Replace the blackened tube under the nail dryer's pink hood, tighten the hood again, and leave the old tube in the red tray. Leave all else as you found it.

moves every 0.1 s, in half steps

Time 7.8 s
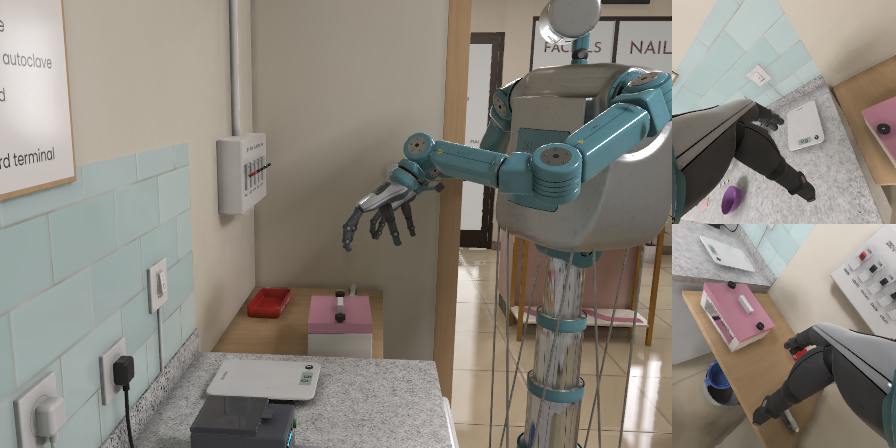C512 R543599688500600500405500469096t515488623i521606624m504606625e622551743 L519578573500600500595500531096t515512623i521394624m504394625e603536540

hold
B502501495
B506502484
B512503468
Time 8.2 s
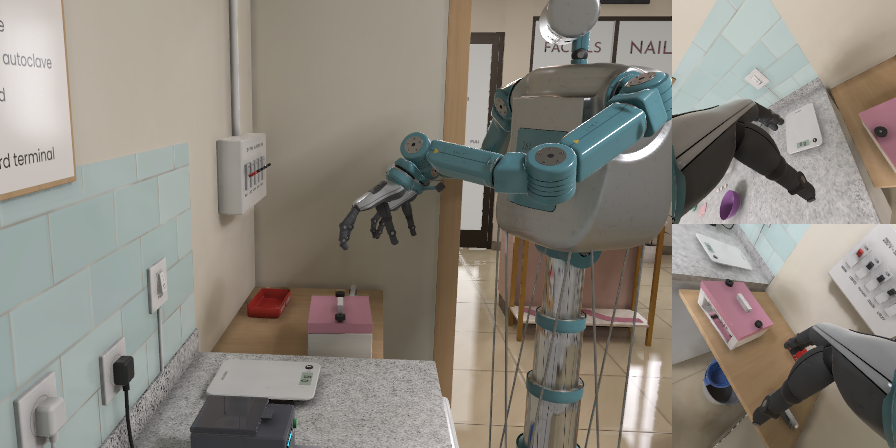C512 R544599691500600500404500472096t515488623i521606624m504606625e623551742 L516578576500600500596500528096t515512623i521394624m504394625e600536540

B518505453
B522506441
B525507434
B526507431
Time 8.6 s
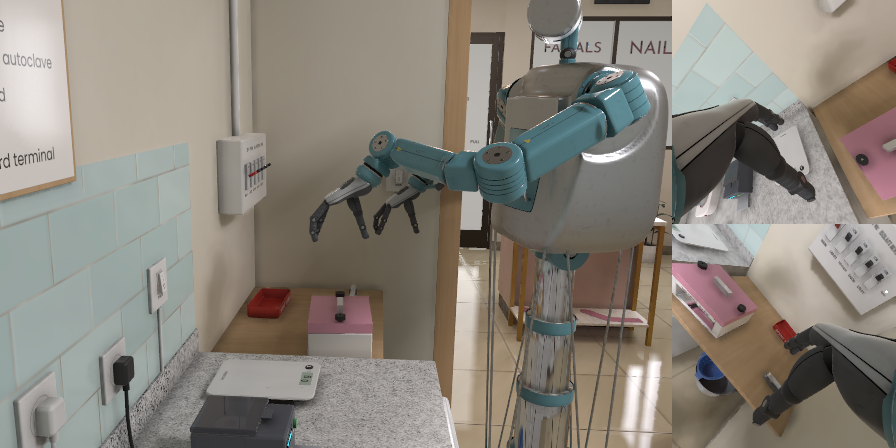C512 R547599703500600500401500490096t515488623i521606624m504606625e635551740 L499578596500600500599500510096t515512623i521394624m504394625e578536545

B525507432
B523507438
B520506447
B515504460
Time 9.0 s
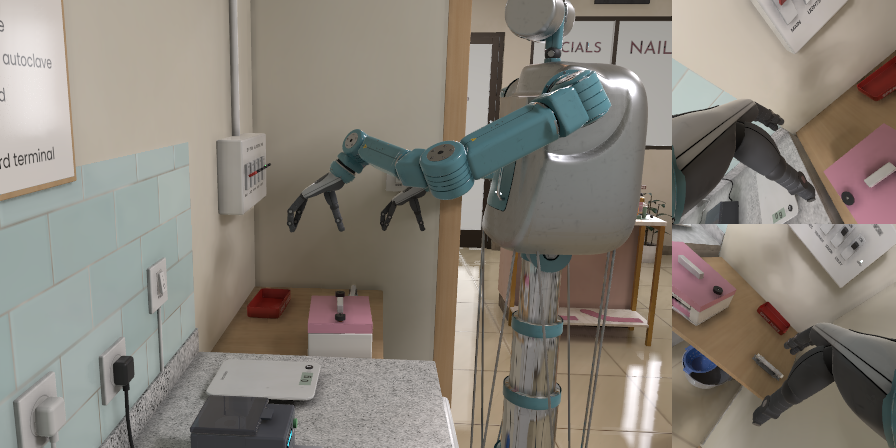C512 R553599715500600500400500507096t515488623i521606624m504606625e646551735 L487578618500600500600500492096t515512623i521394624m504394625e554536554

B509502475
B503501490
hold
hold
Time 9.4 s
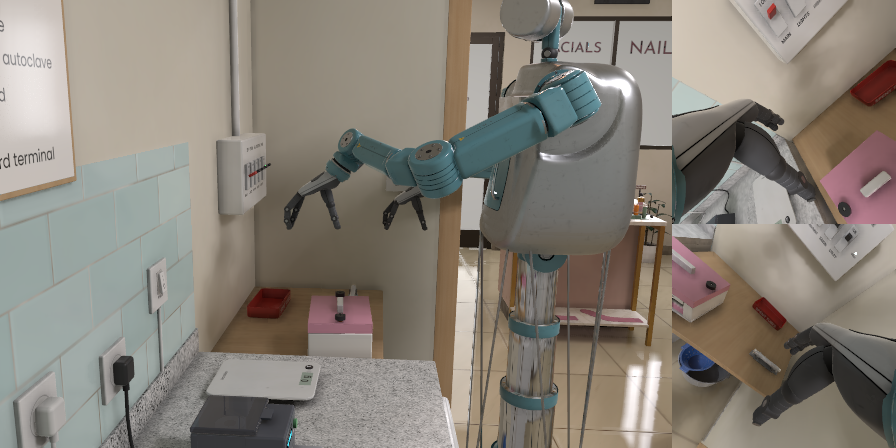C512 R555599717500600500401500510096t515488623i521606624m504606625e649551734 L485578622500600500599500489096t515512623i521394624m504394625e549536557

hold
hold
hold
hold
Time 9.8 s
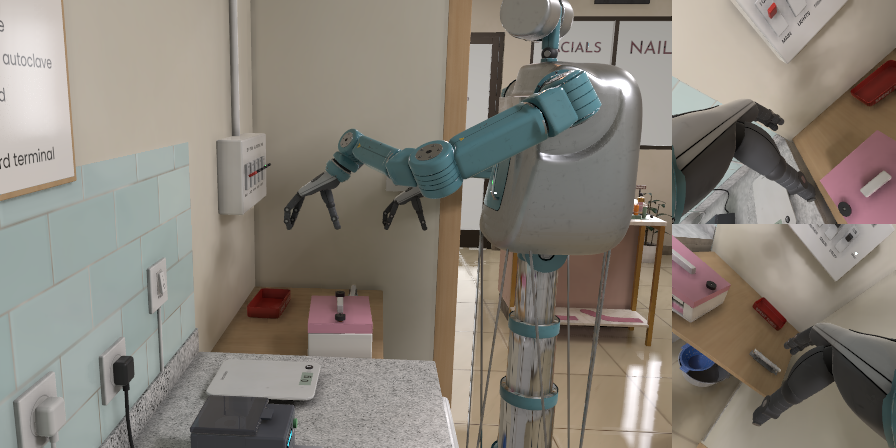C512 R555599717500600500401500510096t515488623i521606624m504606625e649551734 L485578622500600500599500489096t515512623i521394624m504394625e549536557

hold
R484510479t500503501i500497501m500497500 L505514497500504500500t500497501i500503501m500503500
R463520458t500508501i500492501m500491500 L510530493500508500500t500492501i500508501m500509500
R445530437t500512501i500489501m500488500 L515548489500514500500t500488501i500511501m500512500
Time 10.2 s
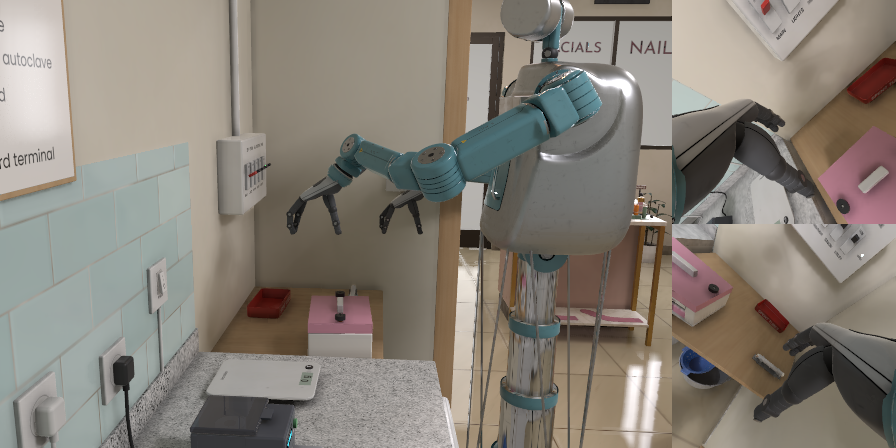C512 R550601711500600500401500510091t515494624i521599626m504600625e645555731 L487582621500600500599500486091t515506624i521401626m504400625e550538555

R434534424t500512500i500488500m500488500 L518558487500518500500t500488500i500512500m500512500
R431536417t500511500i500489500m500488500 L524568485500518500500t500489500i500511500m500512500
R431536417t500512500i500489500m500488500 L526570486500518500500t500488500i500511500m500512500
R431538417t500514500i500489500m500488500 L525570486500520500500t500486500i500511500m500512500
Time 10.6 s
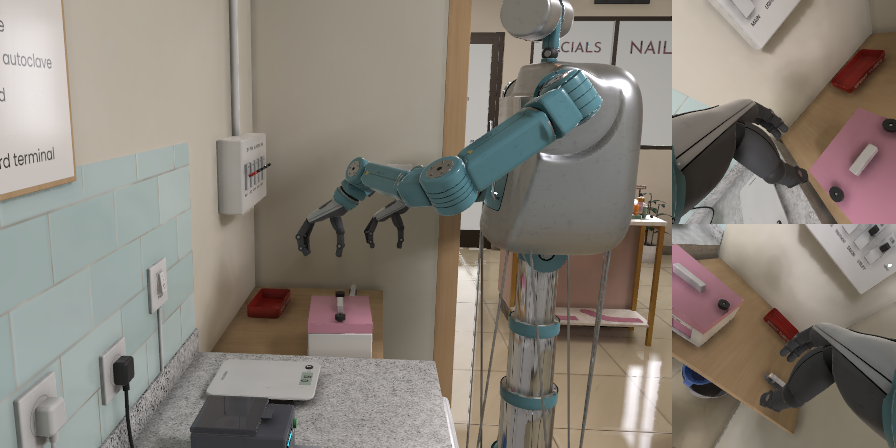C512 R536609694500600500401500510061t515508624i521585626m504585625e630567719 L492596618500600500596500473061t515491625i521415626m504415625e554543550

R431538417t500506500i500494500m500493500 L524568485500520500500t500494500i500506500m500507500
R431538417t501514498i500492499m500496499 L524570485500520500500t501486498i500508499m500504499e519518478
R431538417t500499500i500498500m500498500 L526570484500518500500t500501500i500502500m500502500e518516481
R432538419t500502500i500497500 L524570485502518499500t500498500i500503500
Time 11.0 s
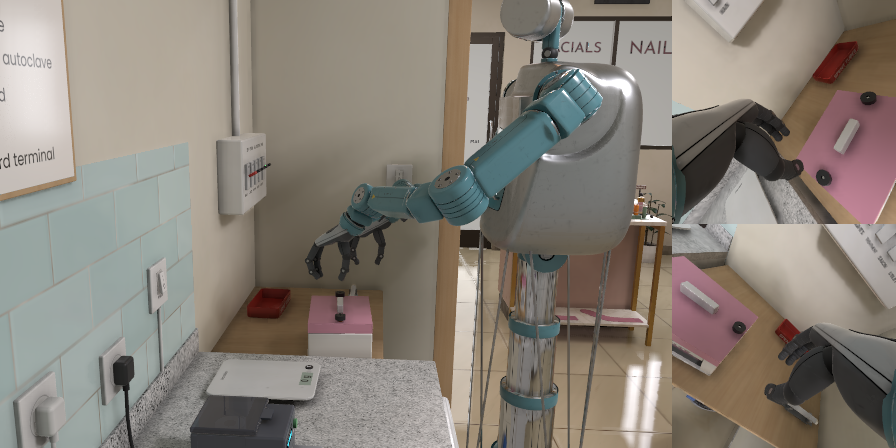C512 R521617677500600500401500510046t516517624i521578625m504579625e615572704 L497610615500600500591500459046t516483624i521422625m504421625e558548546

R432536419t501520496i500485498m500491499e426498439 L524570485502518499500t501480496i500515498m500509499
R431536417t500501500i500499500m500498500e417484459 L525568486500520500500t500499500i500501500m500502500
R434536423e415476460 L521560488500520500500
R445530437e433478454 L516548491500520500500t499511502
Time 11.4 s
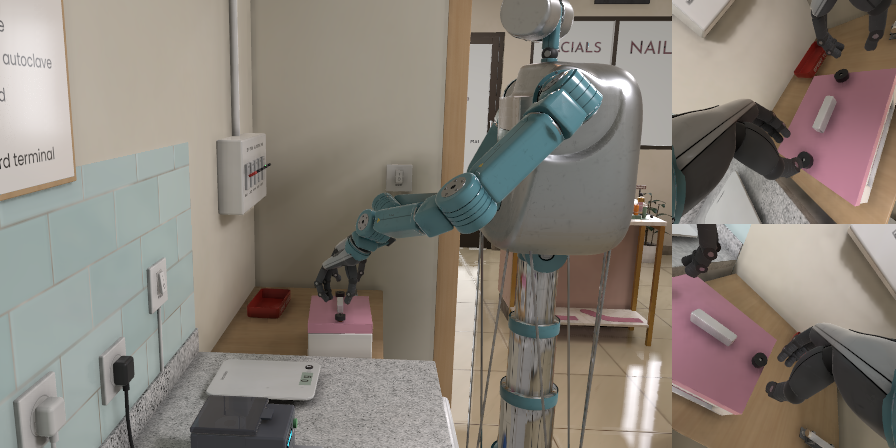C512 R507625661500600501401500510040t515520624i521575625m504576625e598569693 L501624612500600500585500447040t516480624i521425625m504424625e562551544

R459522453 L512532492500518500500
R479512472 L507516497
L502504499
hold
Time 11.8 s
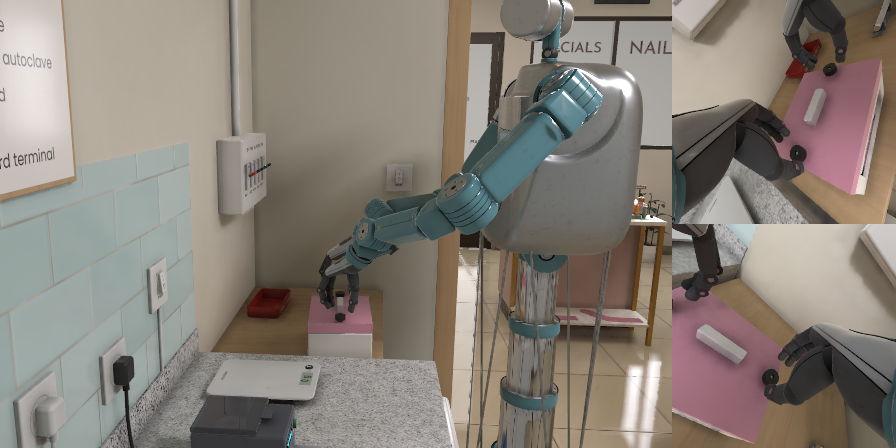C512 R503627656500600500401500510044t515518624i521576625m504577625e592567686 L503627612500600500581500442044t515483625i521424625m504424625e562551543

L500500500
hold
hold
hold
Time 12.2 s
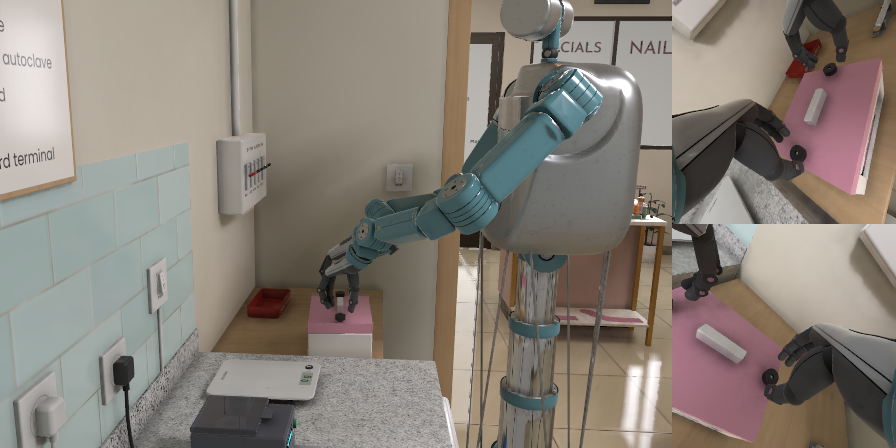C512 R503627656500600500401500510044t515518624i521576625m504577625e592567686 L503627611500600500581500442044t515483625i521424625m504424625e562551543

Re499506503 Le498502496
hold
Re500514504 L500498500e497508493
R498498501e500518504 Le496512491
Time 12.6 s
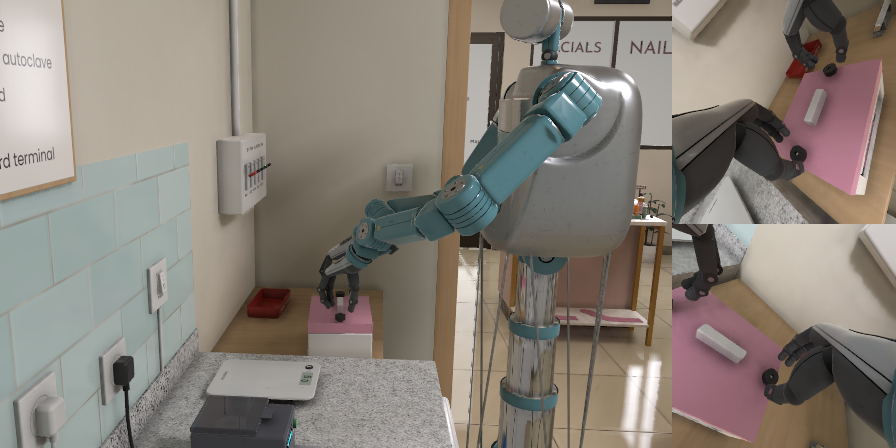C512 R503627656500600500401500510044t515518624i521576625m504577625e592569687 L503627612500600500581500442044t515483625i521424625m504424625e562552542

Re500524504 L500500500e495516489
Re500524504 Le495516489
Re500526504 Le495518489
Re498528505 Le494518487
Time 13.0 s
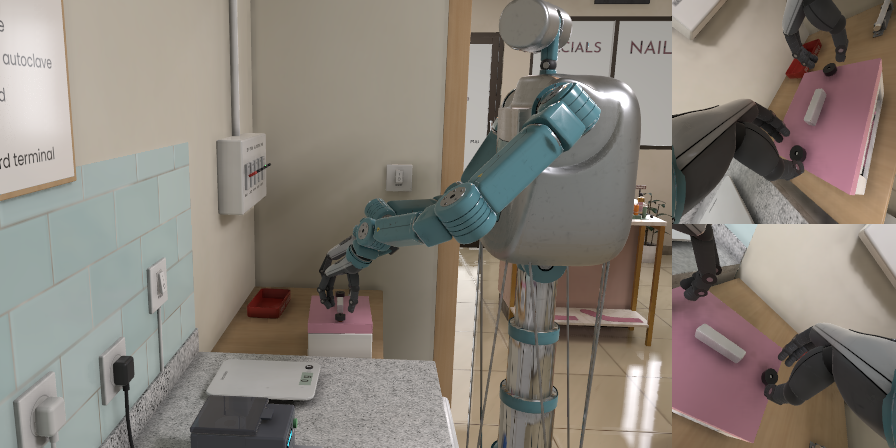C512 R503627656500600500401500510044t515518624i521576625m504577625e592574688 L503627612500600500581500442044t515483625i521424625m504424625e561555540

Re498530505 L500498500e494520487
Re496532506 Le494522487
R500498500e496534506 Le494524487
Re494536507 Le491524486
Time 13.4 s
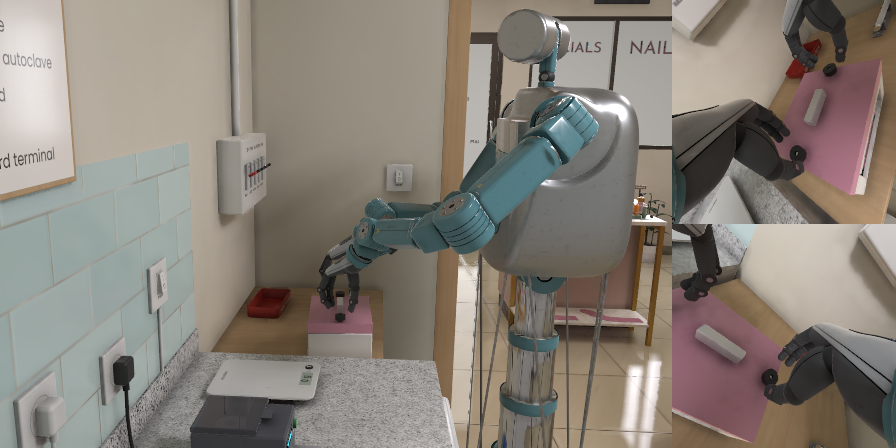C512 R503626656500600500401500510044t515518624i521576625m504577625e592580689 L503627612500600500581500442044t515483625i521424625m504424625e560560538

Re494538505 Le491526486
Re493540503 L500498500500502500500e491528486
Re491540504 Le490528487
Re489540505 Le491528489
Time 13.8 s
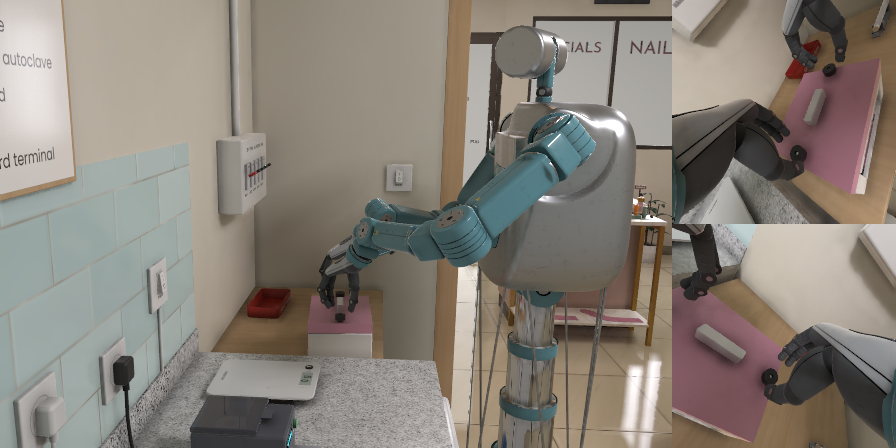C512 R503627656500600500401500510044t515518624i521576625m504577625e590589690 L503626611500600500581500441044t515483625i521424625m504424625e558566535

Re488538503 Le489528490
Re487538501 Le490528492
Re487538501 Le490526492
Re485538500 Le488528492
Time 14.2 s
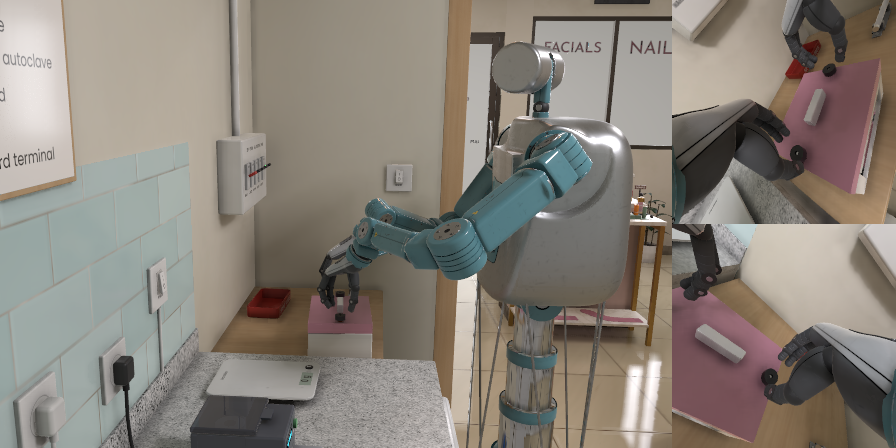C512 R503627656500600500401500510044t515518624i521576625m504577625e588597691 L503626612500600500581500441044t515483625i521424625m504424625e556571533

Re483538501 Le488528492
Re482538499 Le488528492
Re482536499 Le487528495
Re481536498 Le487528495
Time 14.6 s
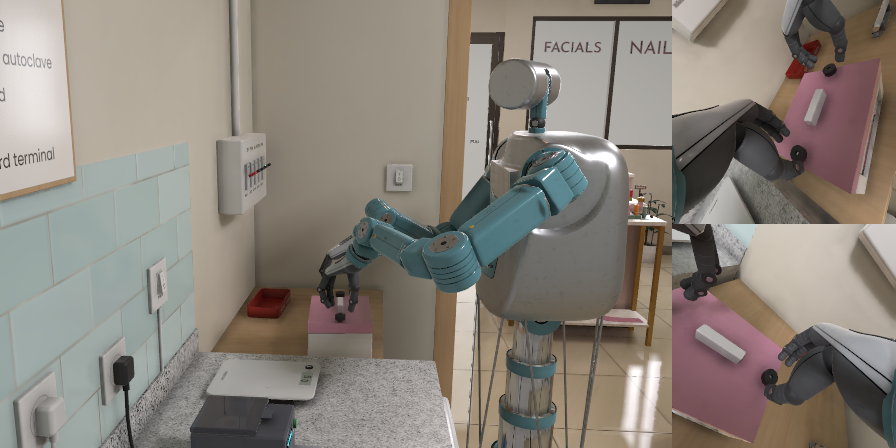C512 R503626656500600500401500510044t515518624i521576625m504577625e585605691 L503626612500600500581500441044t515483625i521424625m504424625e554577531

Re479536498 Le487528495
Re479536498 Le487528495
Re478534499 Le485528496
Re477534497 Le485528496
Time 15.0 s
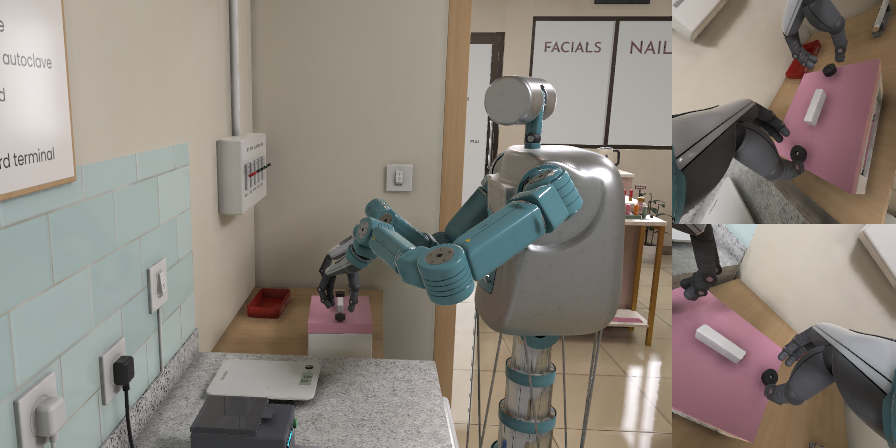C512 R503626656500600500401500510044t515518624i521576625m504577625e580612691 L503626611500600500581500441044t515483625i521424625m504424625e551583530

Re476534496 Le484528499
Re476534496 Le484528499
Re474532496 Le484526499
Re474530496 L500502500e484526499
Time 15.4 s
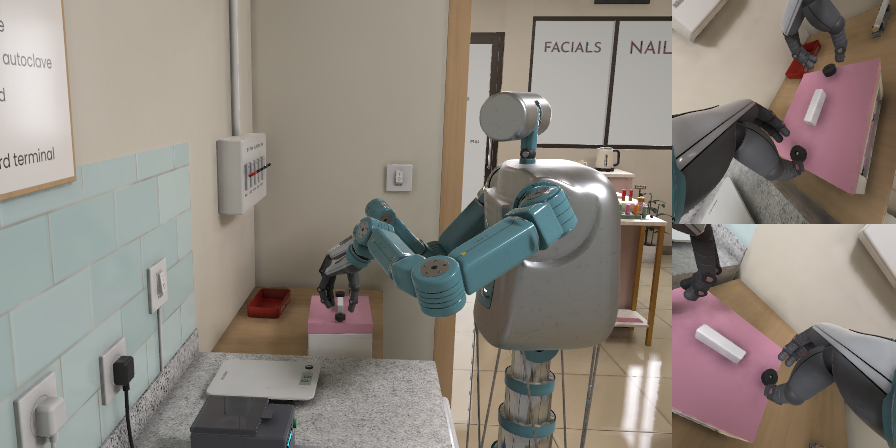C512 R503626656500600500401500510044t515518624i521576625m504577625e575619690 L503626611500600500581500441044t515483625i521424625m504424625e548589529

Re473530495 Le484526499
Re475528494 Le485524500
R500502500e479522497 Le487520501
Re481518498 Le487516501
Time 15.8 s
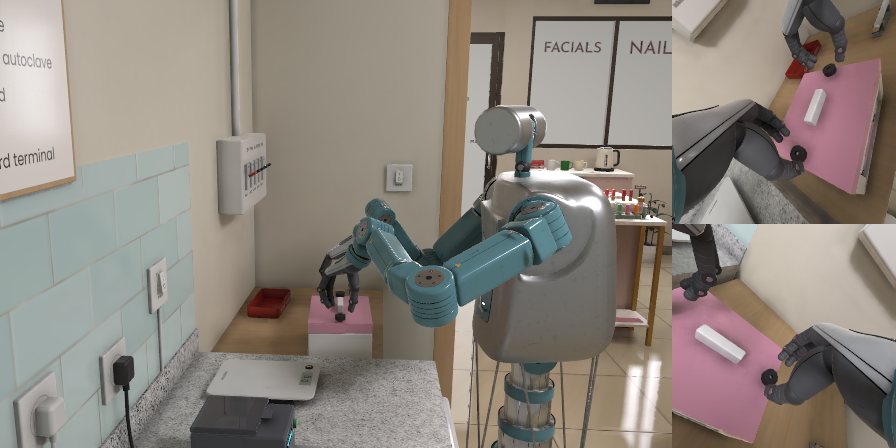C512 R503626656500600500401500510044t515518624i521576625m504577625e570625689 L503627611500600500581500441044t515483625i521424625m504424625e545594529

Re483516497 Le489514501
Re485514496 L500502500e492514502
R499502498e488512497 Le492512502
Re490510498
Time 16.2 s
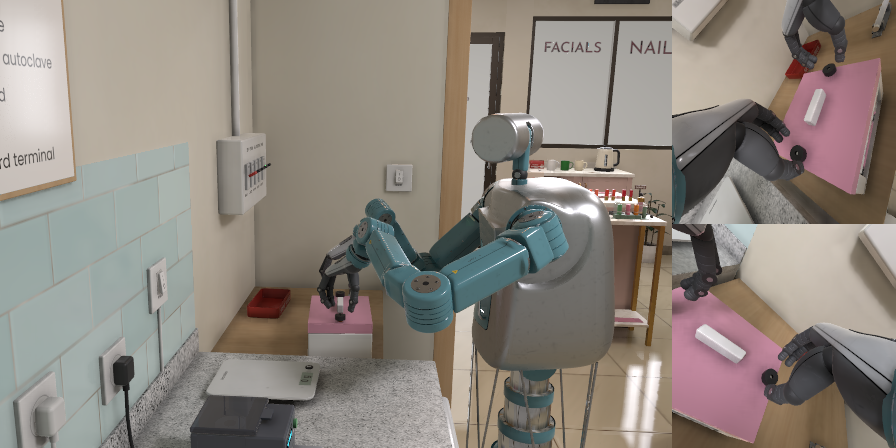C512 R503627656500600500401500510044t515518624i521576625m504577625e567628689 L503627611500600500581500441044t515483625i521424625m504424625e543597529

R500502500
L500502500
Re497504499 Le498506501
hold
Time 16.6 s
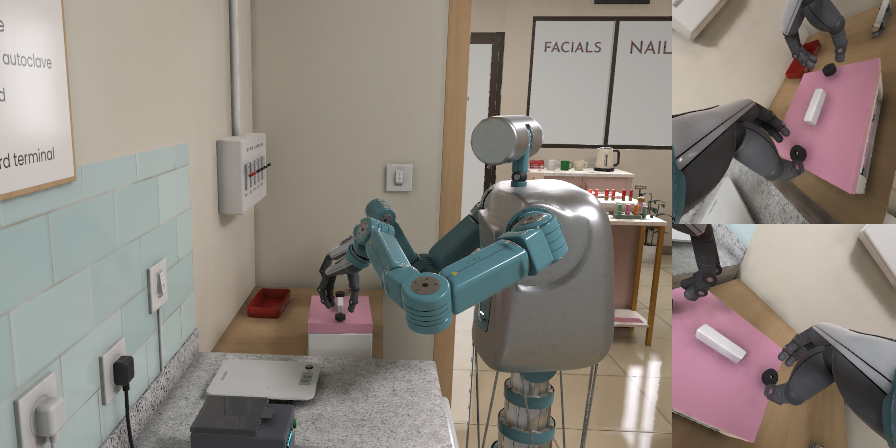C512 R503627656500600500401500510044t515518624i521576625m504577625e566629688 L503627611500600500581500441044t515483625i521424625m504424625e542597529

hold
hold
hold
hold
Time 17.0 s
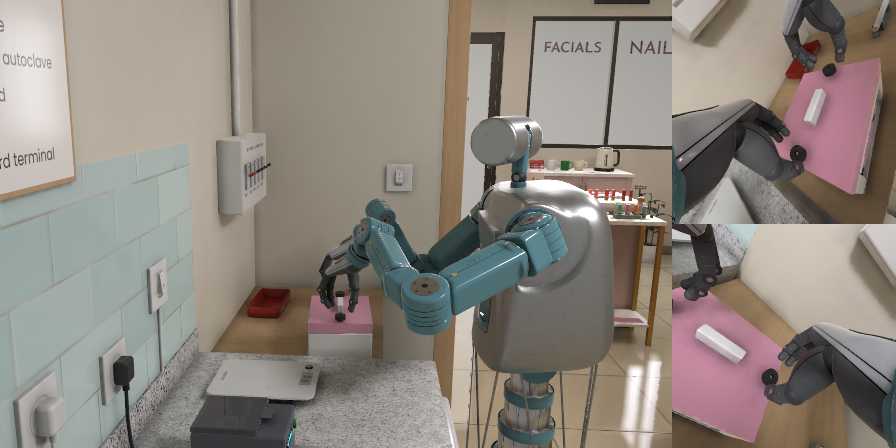C512 R503627656500600500401500510044t515518624i521576625m504577625e566629688 L503627611500600500581500441044t515483625i521424625m504424625e542598529

R498502501499508498500e494496507 L498502501500508500500
R498502501499518498500e490488516 L498502501502516499500
R498500496500526500500e475466542 L498500501502526499500
R498498496500532500500e453424585 L500502500500532500500
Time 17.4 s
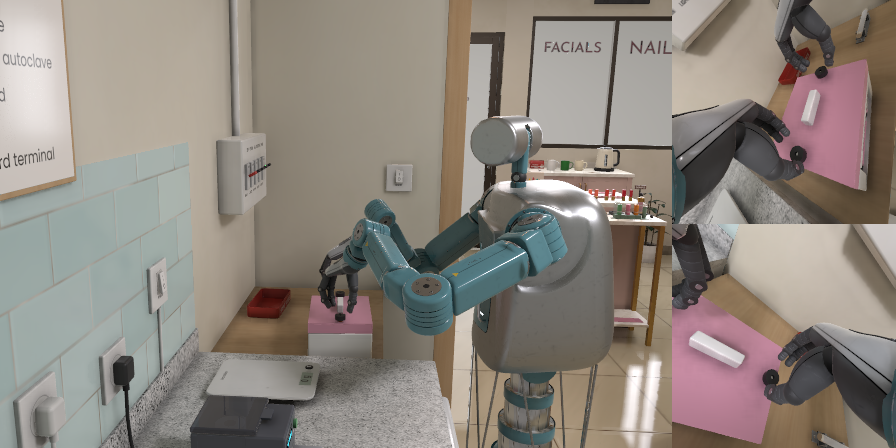C512 R503627655500600500403500524044t515518624i521576625m504577625e563626692 L502627612500600500572500431044t515483625i521424625m504424625e543598528

R498502501500536500500e446400593 L500502500500536500500
R499504503499544498500e445380572 L500502500500544500500
R500502500497558499500e443358539 L501500497500558500500
R499498503497572499500e446350507 L500500496500570500500
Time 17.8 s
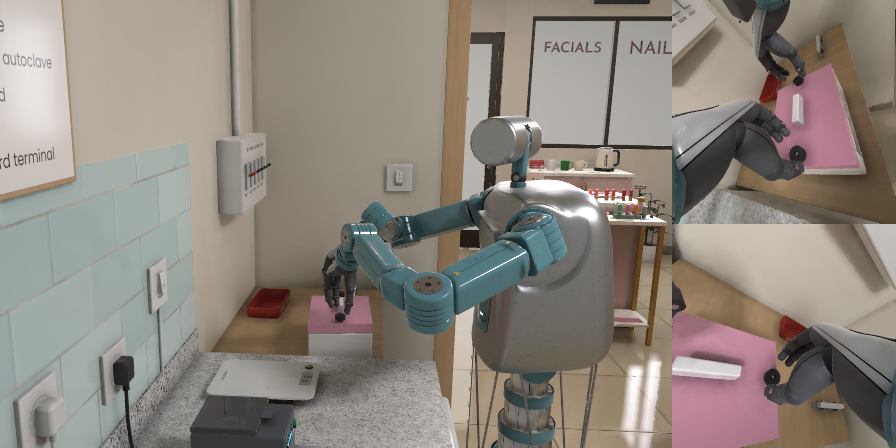C512 R503627656500600500417500556044t515518624i521576625m504577625e552601707 L503627611500600500543500410044t515483625i521424625m504424625e543596527

R497500503499584498500e455360474 L498500496500582500500
R499500503500592500500e464380446 L499500498500592500500
R499498503500596500500e474404435 L499498498500596500500
R499498503500596500500e483430431 L500500500500596500500
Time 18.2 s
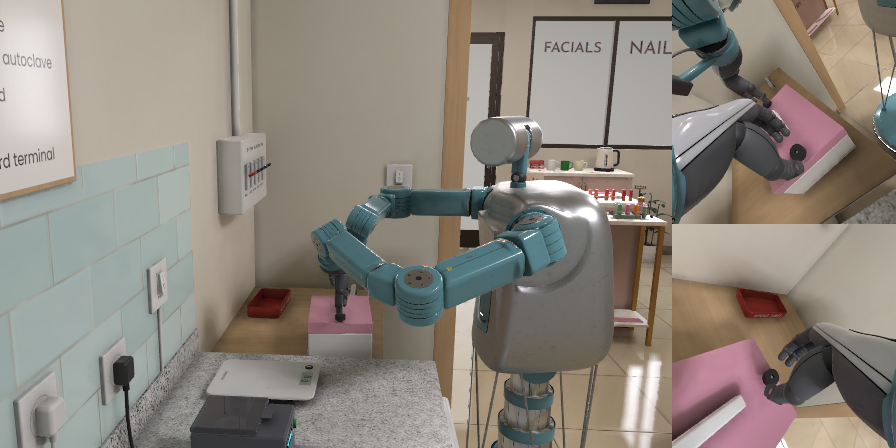C512 R502627656500600500460500592044t515518624i521576625m504577625e544576698 L502627611500600500489500401044t515483625i521424625m504424625e539595533

R498500501500596500500e492448429 L500500500500596500500
R500500500500594500500e495466432 L500500500500594500500
R502500499500584500500e500476443 L497500499501586502500
R503500501500570500500e500488456 L497500499501572502500
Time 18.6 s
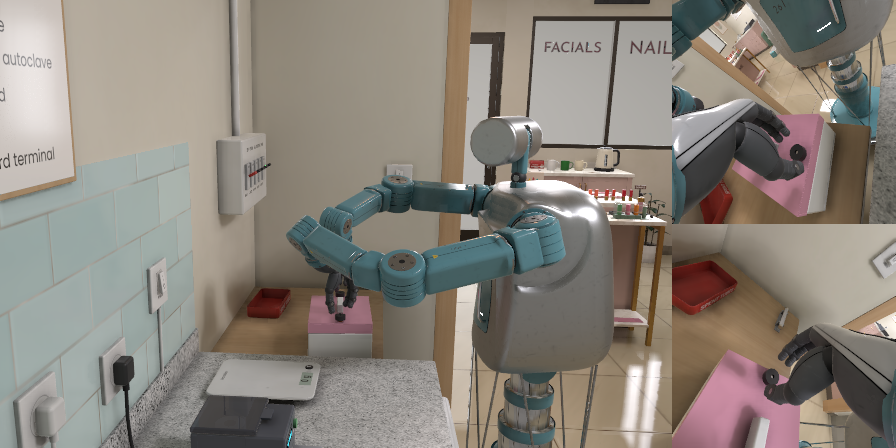C512 R502627657500600500525500597044t515518624i521576625m504577625e543568684 L502627611500600500430500428044t515483625i521424625m504424625e533591549

R500500500498544501500 L498500501500544500500
R500502500
L500500500498502501500
hold
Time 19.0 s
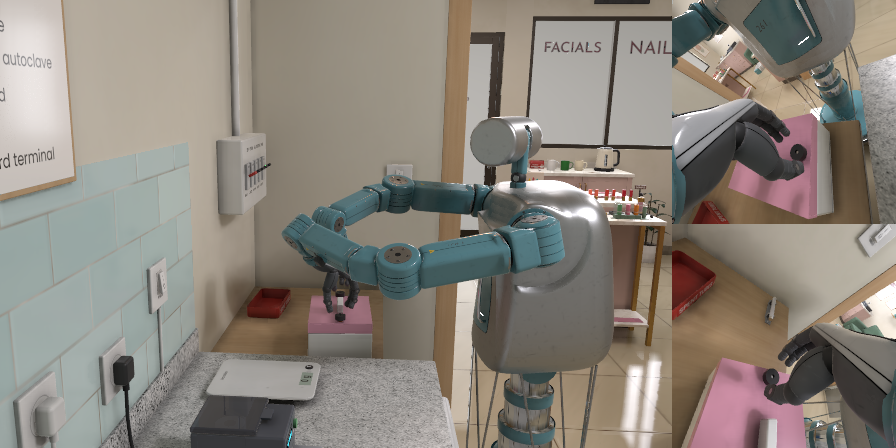C512 R502627657499600500543501590044t515518624i521576625m504577625e543568681 L502627611500600500418500443044t515483625i521424625m504424625e532589555

hold
hold
R500514500501500497500t500504500i500495500m500495500 L501514497t500495500i500505500m500505500
R502526499t501513498i500492499m500496499 L501528497t501487498i500507499m500504499
R502532499t500501500i500498500m500499500 L501534497t500497500i500502500m500501500
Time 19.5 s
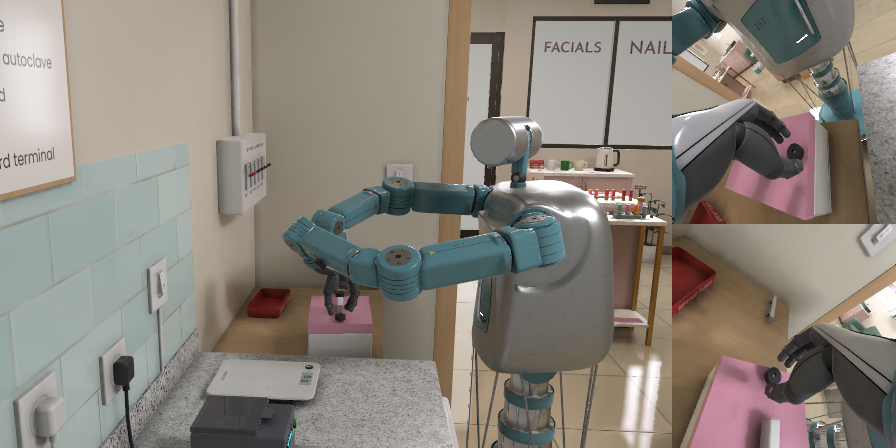C512 R502630657500600500543500590036t516522624i521572625m504573625e543570681 L502630610500600500418500443036t515478624i521428625m504427625e532590555

R500528500t500507499i500494499m500497499 L502530499501502502500t500493499i500505500m500502500
R501518502500498500500t501522494i499484496m500491498 L502518499t499503501i500499501m500501501
Rt500501500i500498500m500499500 L502506499
Rt499492501i500507501m500502501 Li500498500
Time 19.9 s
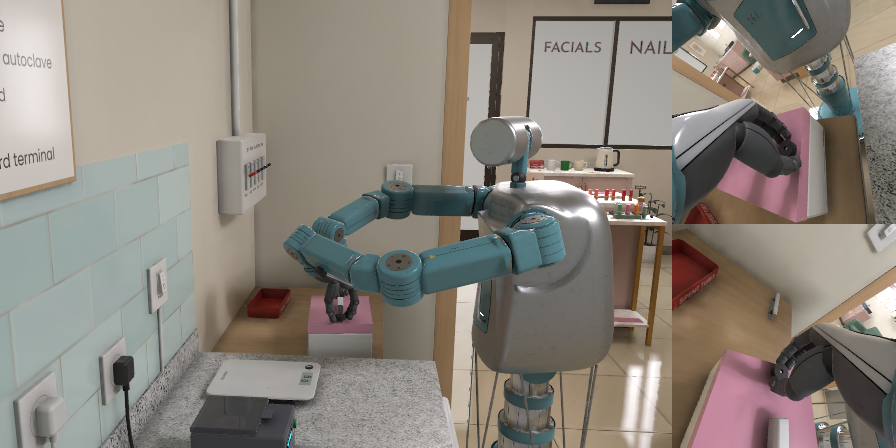C512 R502634657500600500542500591022t516530623i521566624m504568624e543572681 L503634610500600500417500444033t515476625i521429626m504428625e533593554

Rt499490502i501508502 Lt500502500
R500500500i500505501
Rt500505500i500494500m500495500 Lt500494500i500507500m500506500
Rt501512500i500487500m500489501 Lt500492500i500512500m500512500
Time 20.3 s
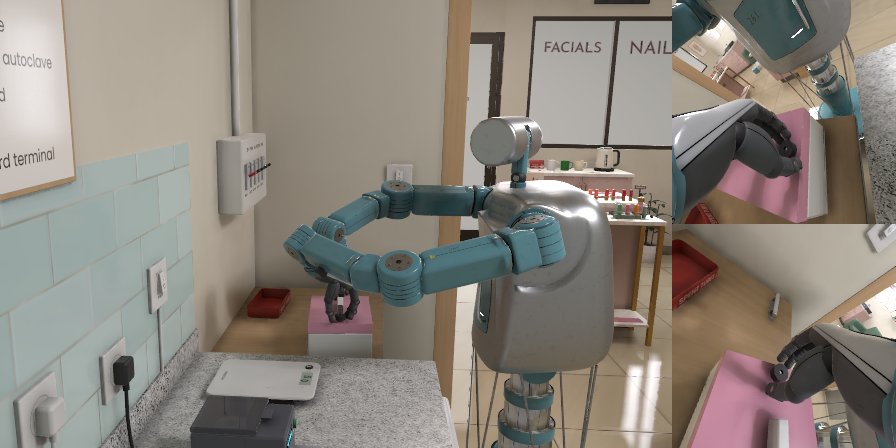C512 R502634657500600500543500591034t515522625i521571626m504571625e543572681 L503634610500600500417500444032t515477625i521430626m504429626e533593554

Rt501506499i500497499m500499500 Lt500498500i500503500m500502500
Rt501512498i500493498m500497499 Lt501491498i500504499m500503499
Rt501517495i499490496m500497498 Lt501483495i500508497m500504498
Rt502520494i499487496m500494498 Lt502475492i499514495m500508497
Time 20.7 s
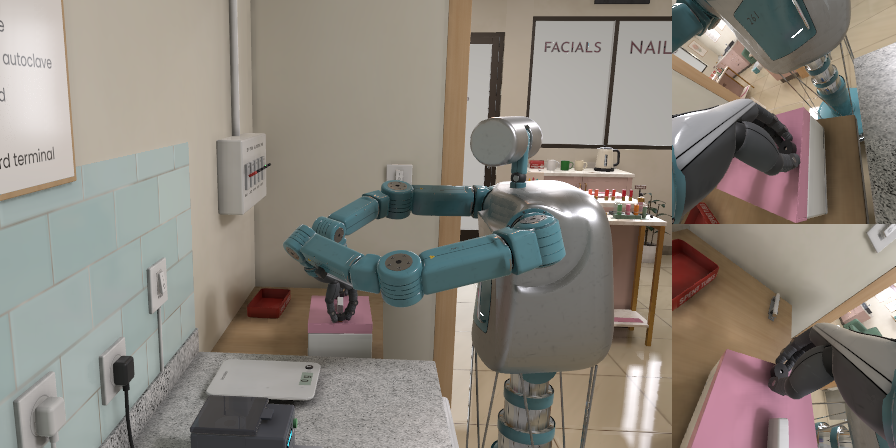C512 R502634657500600500542500591020t515530624i521565625m504565625e543572681 L503634610500600500417500444020t515471624i521436625m504435625e533593554

R500500500500486500500t502520493i499486496m500495498 L501500502500486500500t502481494i499512496m500506497
R500500500500462500500m500495498 L501500502500460500500t501486496i499509497m500505498
R502500499500434500500t502520493i500485495e502474532 L501500502500432500500t501485495
R502500499500410500500m501494498 L502500504500410500500t501486496
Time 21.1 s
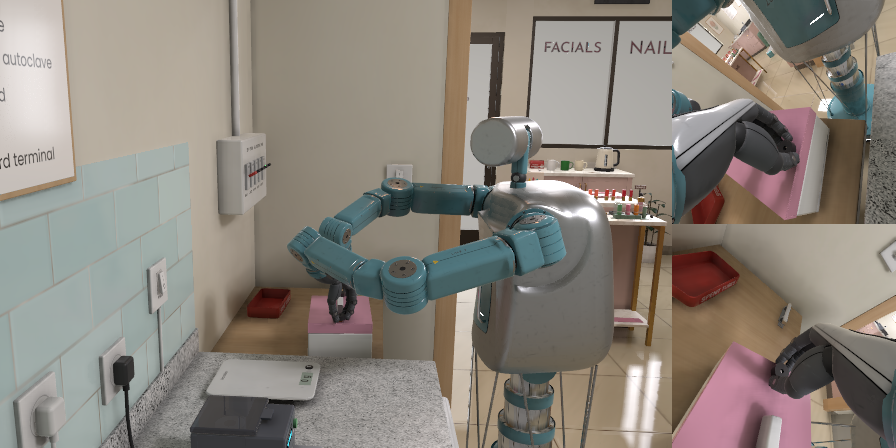C512 R502634656500600500518500598018t516532624i521565625m504564624e543569684 L503634610500600499434499424018t515469624i521437625m504435625e535595547

R502498499500396500500t501521493i499485495 L502500504500396500500t501485495
R502498499500392500500e512460565 L502500504500390500500t501482494i499511497m501506498
R503500501500392500500 L502500504500390500500t501480493i499512496
R503500501500392500500 L499500503502390499500t502479493i499513496m500507498
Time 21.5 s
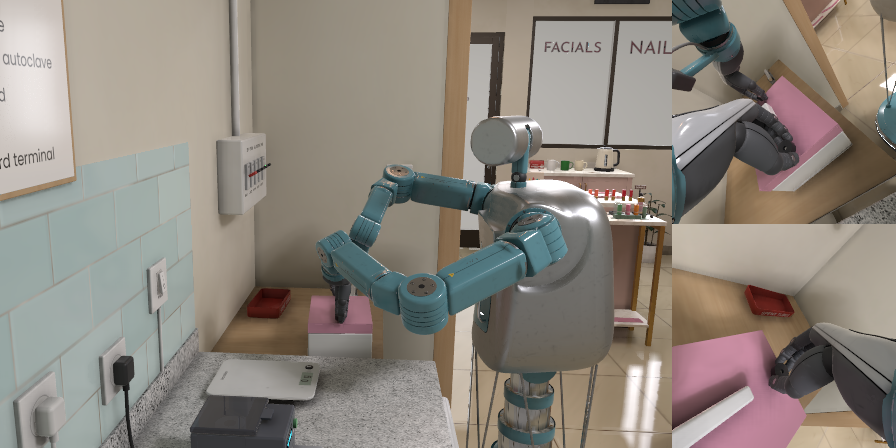C512 R503634656500600501446499584018t516532624i522564625m504564624e545562697 L503634611499600498504498400018t515469624i521437625m504435625e542599531

R503500501500392500500e528474584 L499500503502390499500m500507497
R501500502499392498500 L497500503500390500500m500508497
R501500502499392498500e539488590 L497500503500390500500
R501500502497392499500 L496500502500390500500
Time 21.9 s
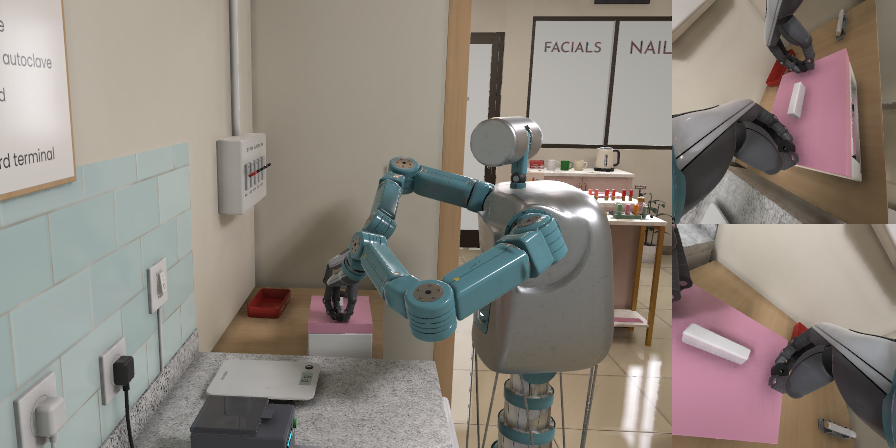C512 R503634656500600501402500522017t516532624i522564625m504564625e551558714 L504634612500600499573499431017t514468624i521437625m504435625e544601528

R501498502498394501500e543496575 L496500502501392502500
R501500502500400500500 L496500502501398502500
R503500501500408500500 L496500500500406500500
R501500502497422499500e516486517 L497500499500420500500t502481493i500512496e486510551
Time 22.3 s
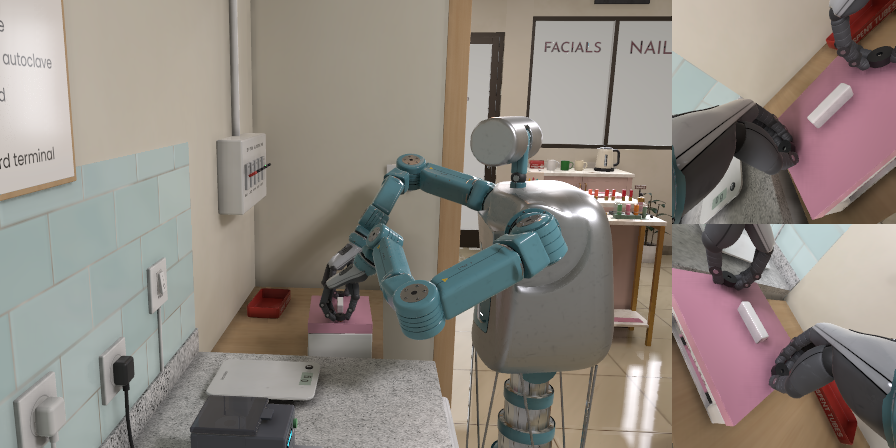C512 R504634657500600501412500452017t515532624i522565625m504565625e559557726 L503634612500600500600500497017t515468624i521437625m504435625e540605541

R499500503497434499500 L499500498500432500500t502487496i500508497m500505498e481488555
R498498501500440500500e503524512 L499500498498438501500e475468547
R498500501500438500500e499570522 L500500500497438499500t502486496m500506498e465432545
R498500501500432500500e498596519 L498500501499434498500t501484495i499510497m501507498e464402541
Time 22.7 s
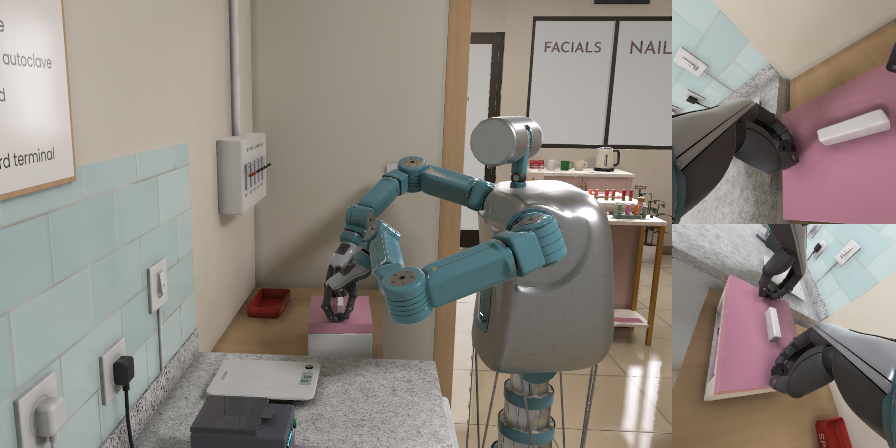C512 R504634657500600500443500418017t515532624i522564625m504565625e560562729 L502634612500600500591500542018t515468624i521437625m504435625e535598552

R500498500500428500500e492596502 L499498498500428500500t501486496i499509498m501506498e471398546
R498498501500418500500e481586478 L499498498500418500500t502488496e481408559
R499500503500402500500 L498500496500404500500e489422571
R499500503498392501500 L498500496502394499500t502485495i499510496m500507497e497438574
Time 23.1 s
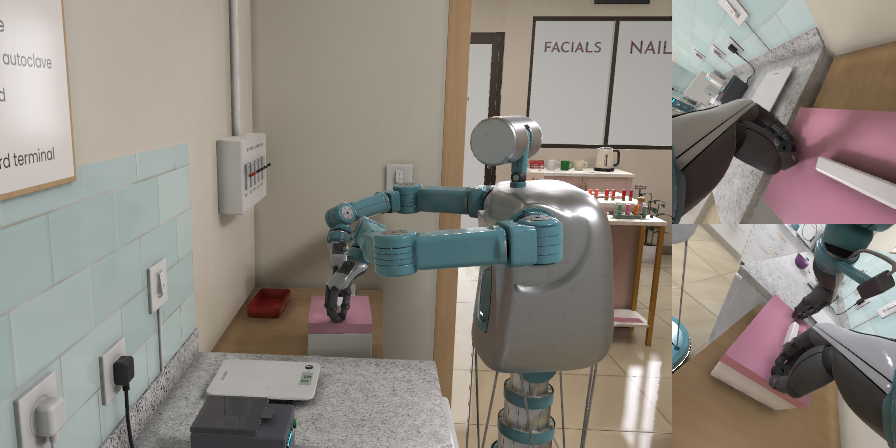C512 R503634657500600500497500400017t515532624i522564625m504565625e556579725 L502634612500600500552500585018t515469624i521437625m504435625e530579564

R498500501499390503500 L500498496502392499500t502482494i499511496m500508497e502458567
R500498500501402502500 L501498497500402500500t502479493i499512496e507466558
R500498500501418502500 L504498498500418500500e507470548
R502498499503446501500m501493497 L503498501500446500500t502478493i499513496m500508497e507478530
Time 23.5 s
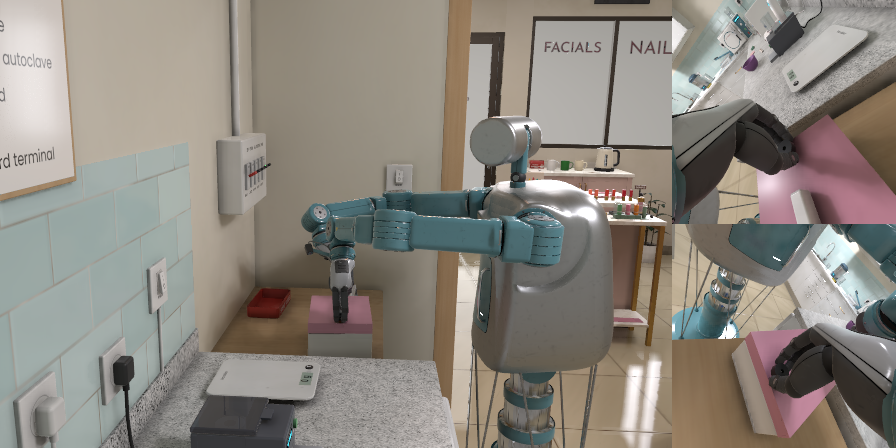C512 R503634657500600498562499421017t515532624i522564625m504565625e547581707 L501634611500600500485500599017t515468624i521437625m504435625e531571576

R502498499503474501500 Lt502482494i499511496
Lt502480493i499512496
Lt503479493i499513496m501509497
hold
Rt501515495i499490497m500495498 Lt502485495i499510497m500507498
